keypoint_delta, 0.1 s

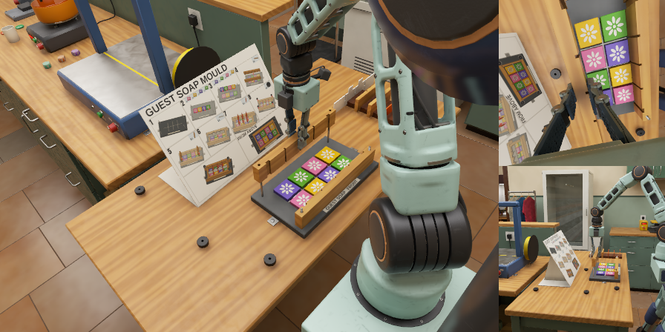R 64 644 740, 0 100 0, 70 0 -72, 21. Base. Camera 774, -7 70 71, 100 10 0

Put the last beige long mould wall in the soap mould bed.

R500507499505500494493500506 B500500500
